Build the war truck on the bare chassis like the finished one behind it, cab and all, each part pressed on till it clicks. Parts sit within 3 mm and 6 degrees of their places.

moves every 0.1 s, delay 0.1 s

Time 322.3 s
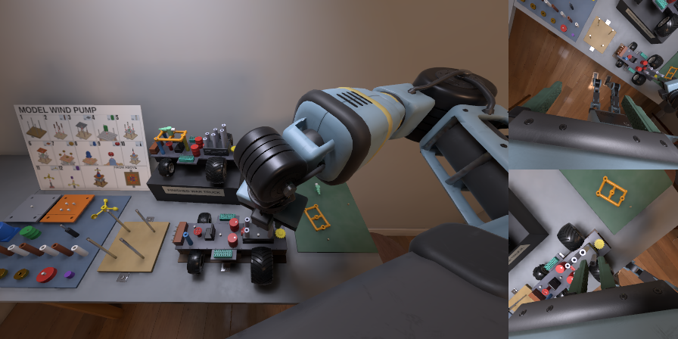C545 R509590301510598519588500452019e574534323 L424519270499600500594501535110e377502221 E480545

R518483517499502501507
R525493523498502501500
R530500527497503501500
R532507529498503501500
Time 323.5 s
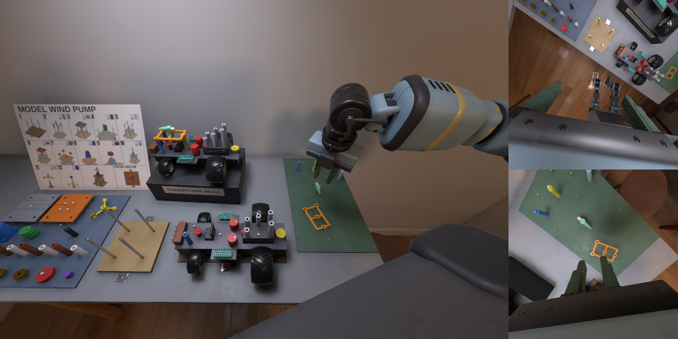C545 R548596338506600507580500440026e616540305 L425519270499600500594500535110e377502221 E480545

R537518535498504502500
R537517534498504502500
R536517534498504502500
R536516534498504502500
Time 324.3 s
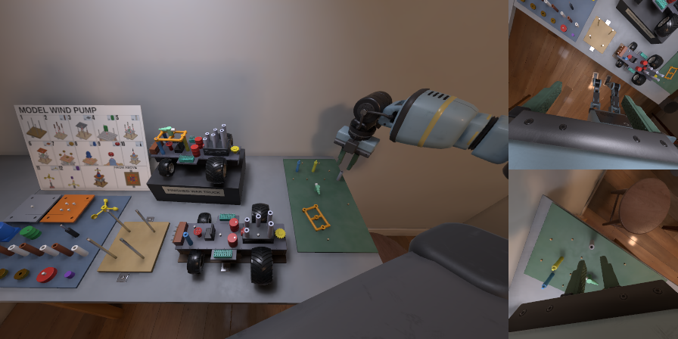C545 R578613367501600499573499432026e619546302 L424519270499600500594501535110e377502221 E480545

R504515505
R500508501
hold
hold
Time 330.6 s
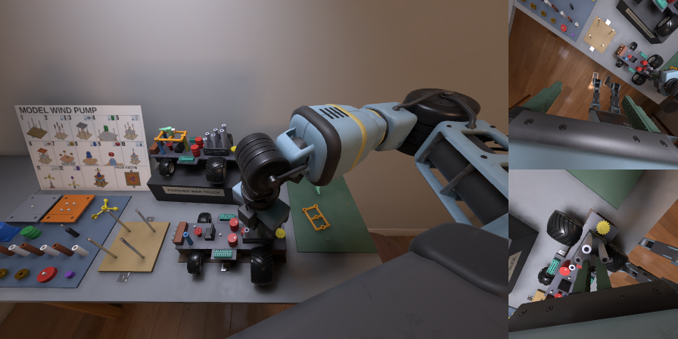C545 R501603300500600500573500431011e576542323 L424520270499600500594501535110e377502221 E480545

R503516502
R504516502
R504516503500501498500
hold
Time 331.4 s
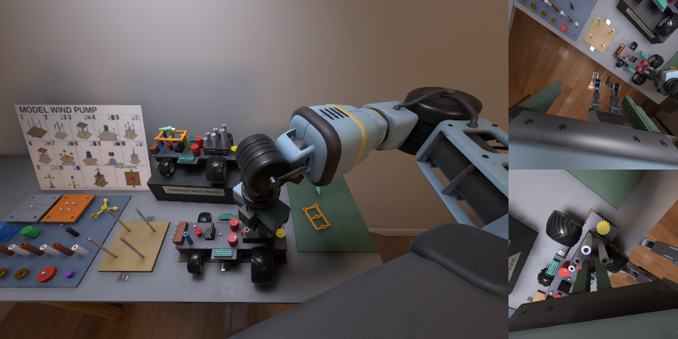C545 R501603300500600500572500431011e576541323 L424519270499600500594500535110e377502222 E480545

R500500500
hold
R500498500
R500493500
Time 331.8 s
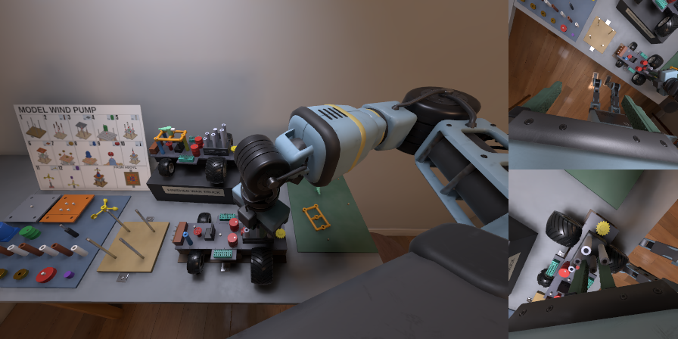C545 R501603300501600500572499431019e575541323 L425519270499600500594501535110e377502221 E480545

R500485500
R500476500
R501470501
R504474507
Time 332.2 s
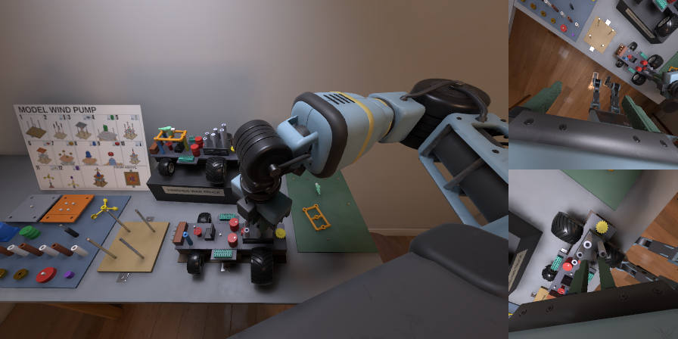C545 R501595300501600500572500431019e575538323 L424519270499600500594501535110e377502221 E480545

R508482516500500500507
R514491527e520494495
R518499536
R522506542
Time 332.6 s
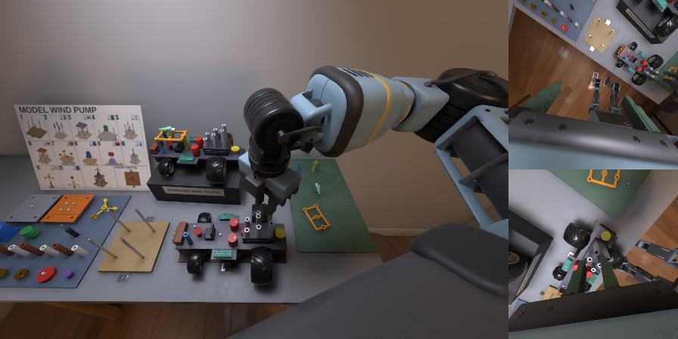C545 R506588309501600500572500431026e581534321 L424519270499600500594501535110e377502221 E480545

R524511544
R523513545
R523516545500500500500
R523517545
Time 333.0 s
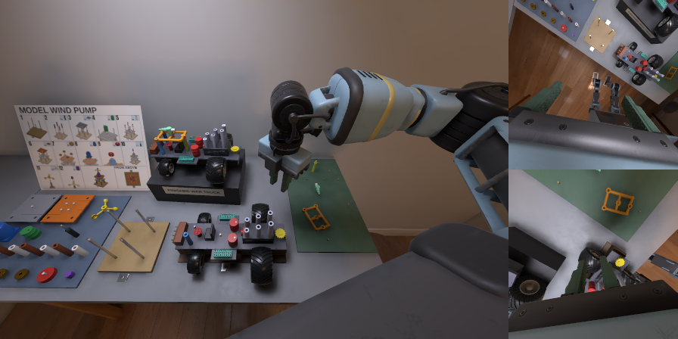C545 R514593326501600500572499431026e591538319 L424520270499600500594501535110e377502221 E480545

R523517544
R523517544
R523517544e505505498
R523517545e500504500
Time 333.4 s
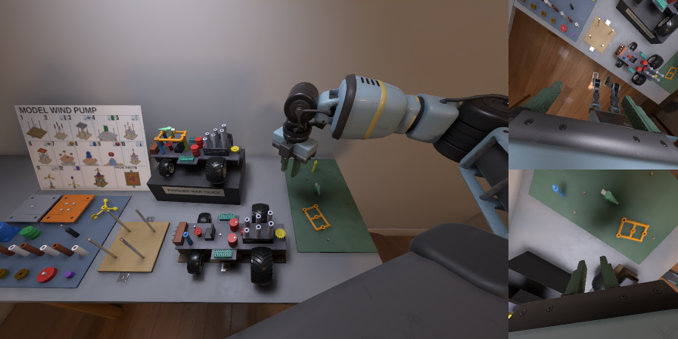C545 R524600346501600499572499431026e596542317 L424520270499600500594501535110e377502221 E480545

R523516544e496506502
R522517544e493507503
R522517542
R519514538
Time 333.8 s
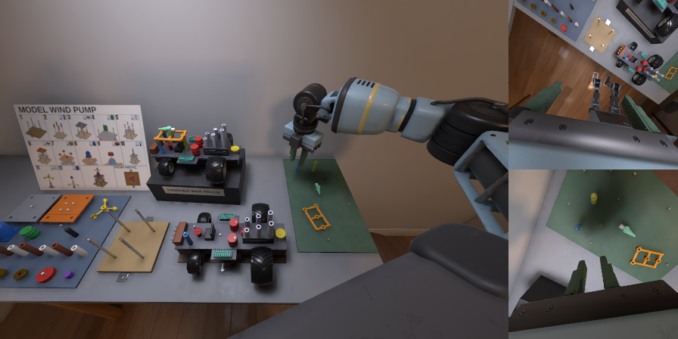C545 R534607366501600499572499431026e594545318 L424519270499600500594501535110e377502221 E480545

R515513531
R509512519
R504510510
R501506504
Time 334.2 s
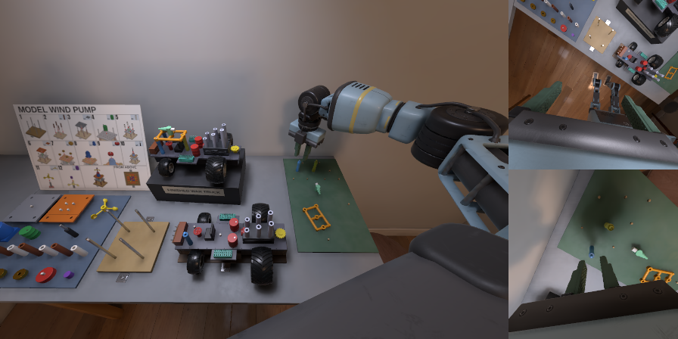C545 R541614379501600499572499431026e589548319 L425519270499600500594501535110e377502221 E480545

R500502501
hold
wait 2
R500505500
R499511500
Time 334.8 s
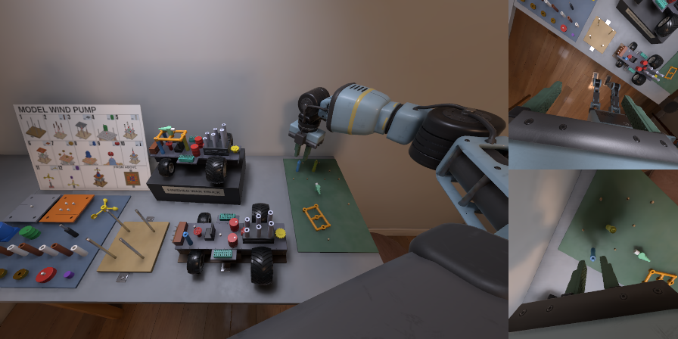C545 R541615380501600500572499431026e588548320 L425519270499600500594501535110e377502221 E480545

R499517500
R499520500
R500518500
R500512500
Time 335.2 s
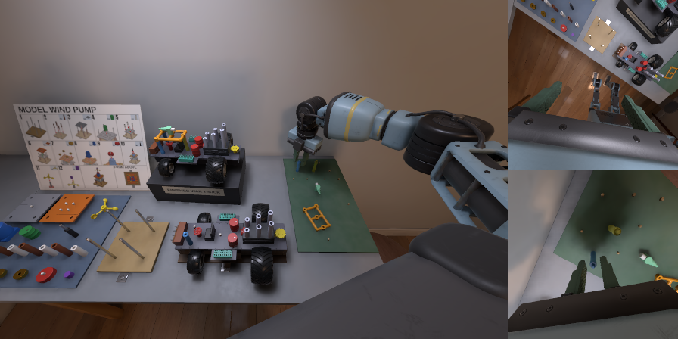C545 R541622380501600499572499431026e587552320 L424519270499600500594501535110e377502221 E480545

R500506500
hold
hold
R500500500500500500474
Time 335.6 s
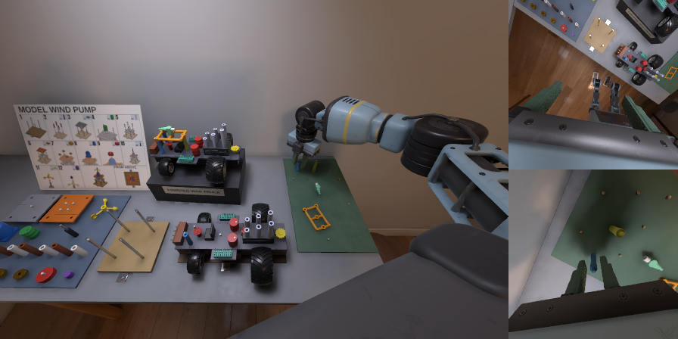C545 R541625380501600500572499431026e587553320 L424519270499600500594501535110e377502221 E480545

hold
hold
hold
hold
hold
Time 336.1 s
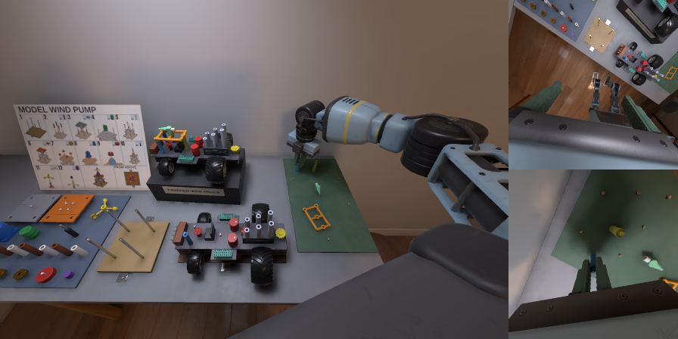C545 R541625380501600500572499431010e587553320 L425519270499600500594501535110e377502221 E480545

R500493500
R498484498
R492477493
R484474486
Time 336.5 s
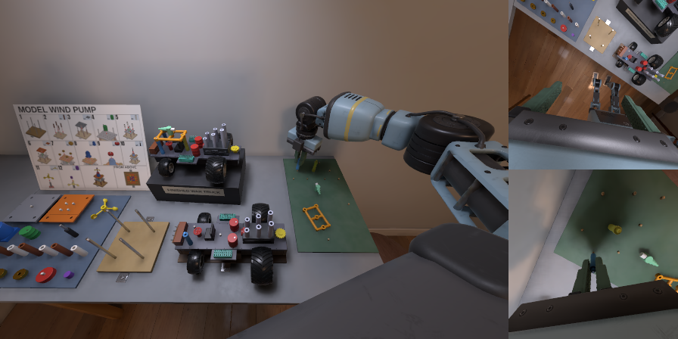C545 R541621380501600500572499431010e587552320 L424519270499600500594501535110e377502221 E480545

R474472479
R468473473
R465473471e496485501
R464473470e491485503
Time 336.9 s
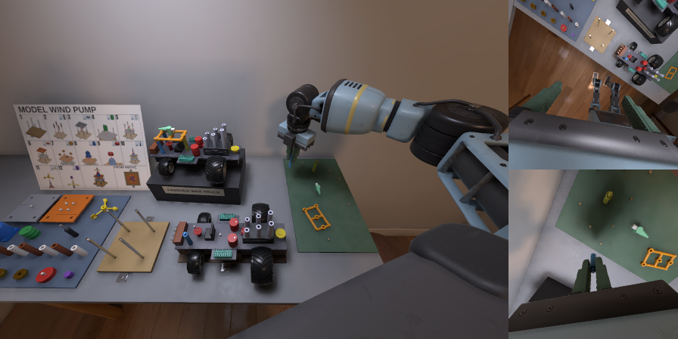C545 R529608369501600500572499431010e588546320 L424519270499600500594501535110e377502221 E480545

R463473469e488485503
R464473470e487488503
R463471471e482488504
R464473470e479487504
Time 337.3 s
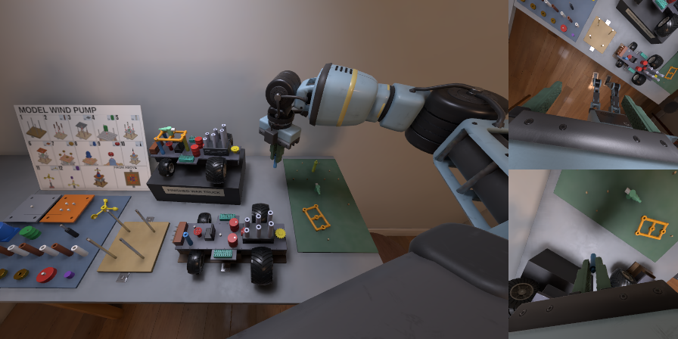C545 R513596356501600500572499431010e583540321 L424519270499600500594501535110e377502221 E480545

R464471470
R464474469
R465474470
R465475472
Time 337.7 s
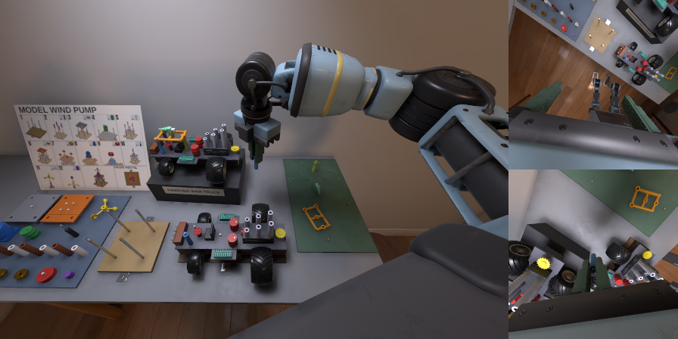C545 R497584342501600500572499431010e573534323 L424519270499600500594501535110e377502221 E480545

R467483474
R469493475
R468507473
R465519471e470505499
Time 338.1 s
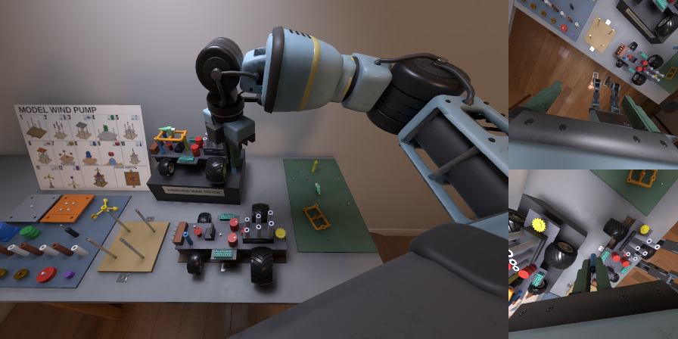C545 R483578331501600500572499431010e561530323 L424519270499600500594501535110e377502221 E480545

R464526470e469508498
R464527471e465509496
R464527471
R466527473
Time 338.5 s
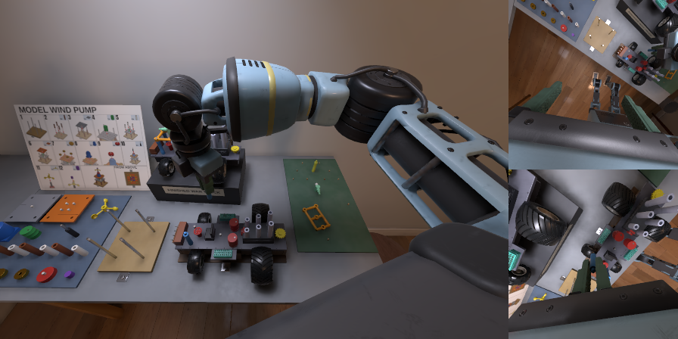C545 R467590317501600500572499431010e547534322 L424519270499600500594501535110e377502221 E480545

R475529479
R483527487
R492522493
R498516498
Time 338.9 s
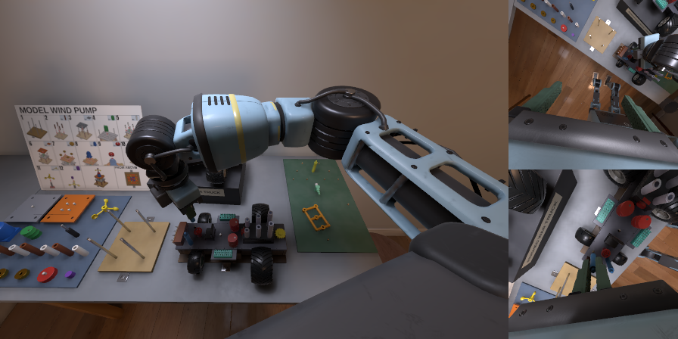C545 R457602309501600500572499431010e535540319 L424520270499600500594501535110e377502221 E480545

R500509500
hold
hold
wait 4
R500503500
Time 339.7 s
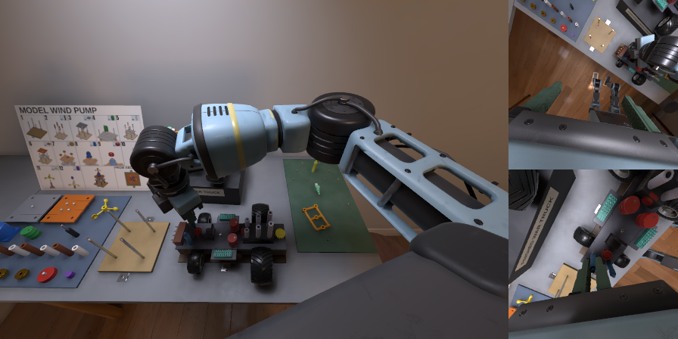C545 R457605309501600500572499431010e534543319 L424520270499600500594501535110e377502221 E480545

R500506500
R501508500
R501508500
R501509500
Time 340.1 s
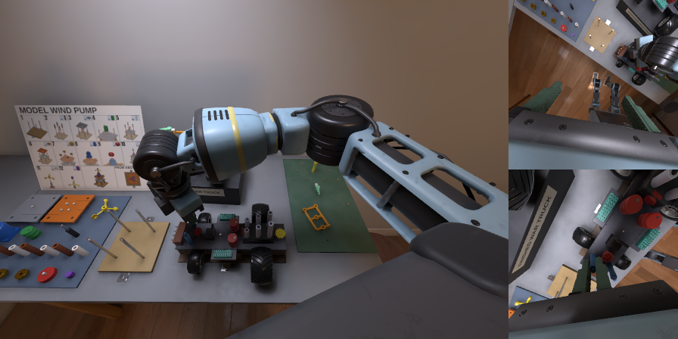C545 R457608309501600500572499431010e534544319 L424520270499600500594501535110e377502221 E480545

R502512499
R503512499
R504516499
R504516499
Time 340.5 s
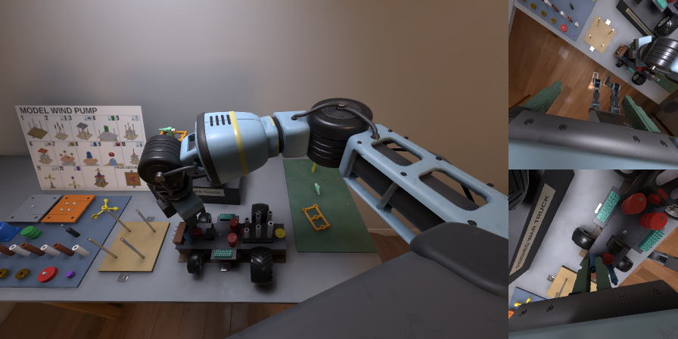C545 R457610309499600501572501431010e534545319 L424520270499600500594501535110e376502222 E480545

R504516499
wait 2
R502508499
R501502500499500498510
R500500500499500499509
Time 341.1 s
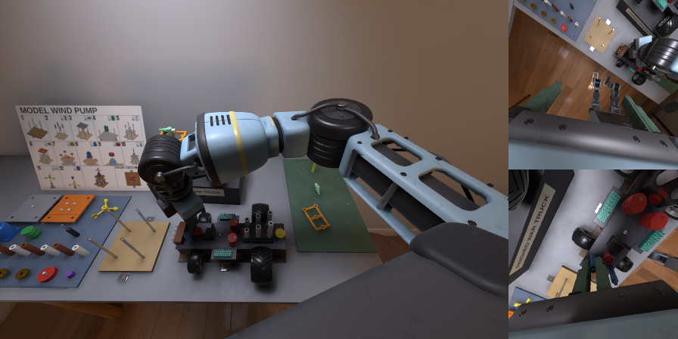C545 R457609309499600501572501431010e534545319 L424520270499600500594501535110e376502222 E480545

hold
hold
R500498500
R500492500
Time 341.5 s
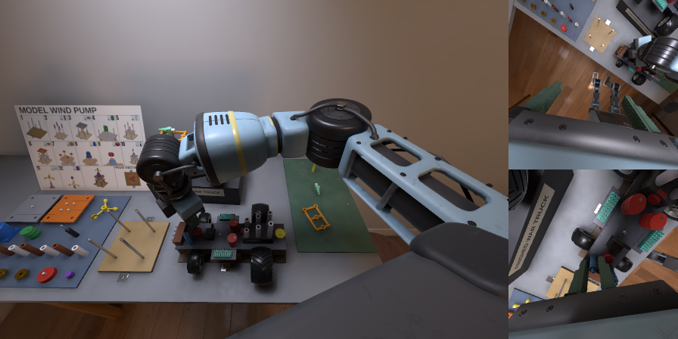C545 R457609309501600500572499431019e534545319 L424520270499600500594501535110e377502221 E480545

R501485500
R502478501
R505475503500502500507
R514478510500504500500
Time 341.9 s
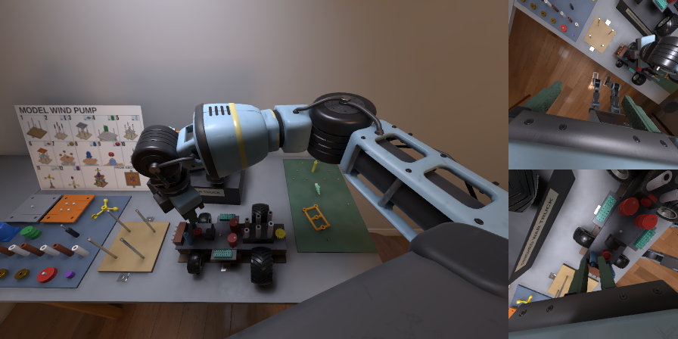C545 R458603309501600500572499431019e535542319 L424520270499600500594501535110e377502221 E480545

R525484517500505500500
R534485523500507500500
R540483527500509500500
R542483529500510500500
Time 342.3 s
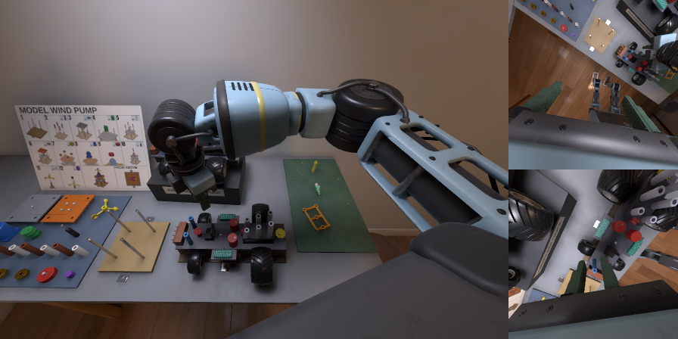C545 R468595316500600500567500425026e545538322 L424520270499600500594500535110e377502221 E480545

R543484530500510499500e540491503
R543489530500509499500e541491500
R544496530500509500500
R544505531500509500500
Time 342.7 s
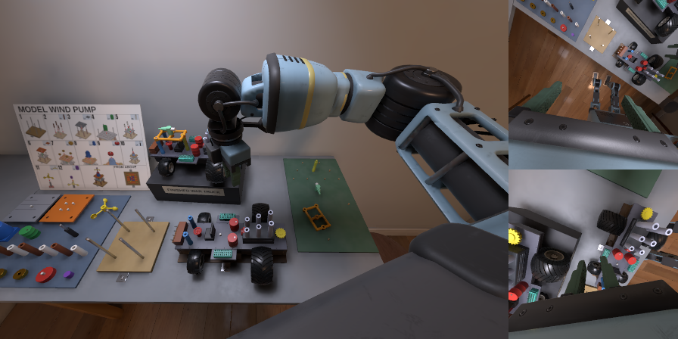C545 R486588329501600500555499416026e564534323 L424519270499600500594500535110e377502221 E480545

R544516530499510499500
R542517531500510500500
R542518530500509500500
R542518530500509500500
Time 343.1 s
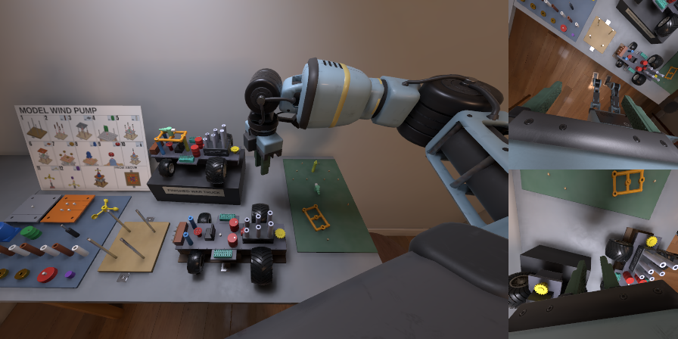C545 R505593343501600499542499409026e580537322 L424520270499600500594501535110e377502221 E480545

R542518529500510500500
R542518530500510500500
R542519530500510500500e520505493
R542519529500509500500
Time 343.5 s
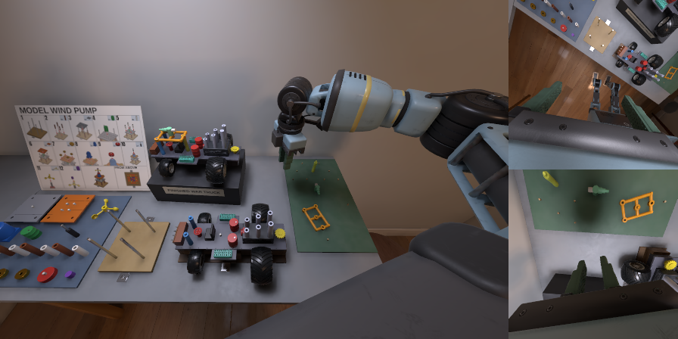C545 R524601356500600499528499404026e591542319 L424520270499600500594500535110e376502221 E480545

R542517529501509500500
R542517530501510499500
R541518529500509499500
R537516526500508500500
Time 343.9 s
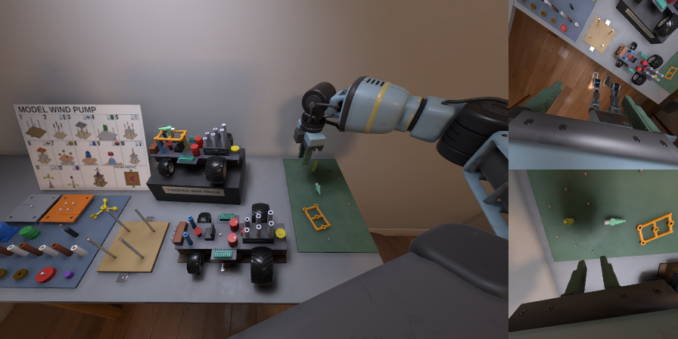C545 R540607368500600499516499401026e598544316 L425519270499600500594500535110e377502221 E480545

R531513522501507500500
R522509515501505500500
R514506510
R506503505
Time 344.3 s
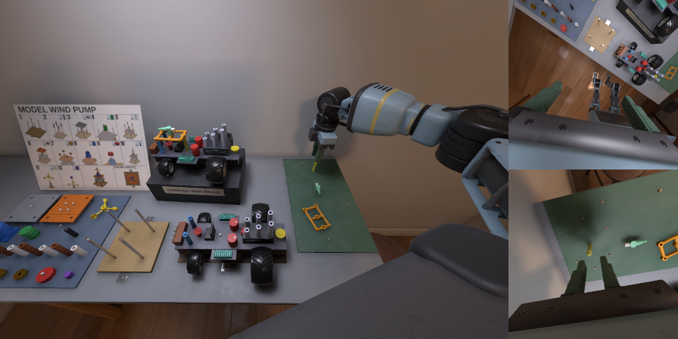C545 R556614379500600499504499400026e599547316 L425519270499600500594501535110e377502221 E480545

R501501501
hold
hold
hold
R500505500
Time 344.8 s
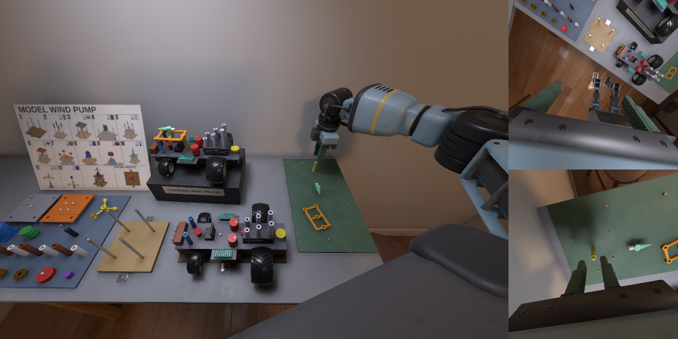C545 R557615380500600500503500400026e598548316 L424519270499600500594501535110e377502221 E480545

R500511500
R501517499
R501520500500501499500
R500518500
